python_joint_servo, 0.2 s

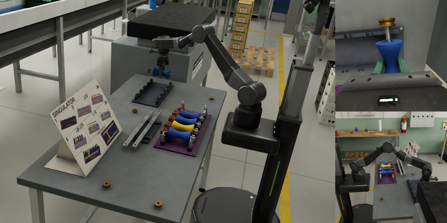R joints 25 63 42 0 75 -25, 664 -354 91, 0 0 -100, 0 -100 0, 35. Torso joints 484. Base. Camera 83 1790 916, 21 -87 -44, -96 -28 9
arm.servo_j([0.436, 1.094, 0.733, 0.001, 1.313, -0.440])
arm.gripper.move(0.035)
torso.move(0.484)
base.move(0.000, 0.000, 0.000)

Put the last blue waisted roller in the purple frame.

arm.servo_j([0.416, 0.977, 0.872, 0.001, 1.293, -0.419])
arm.gripper.move(0.001)
base.move(0.000, 0.000, -0.001)
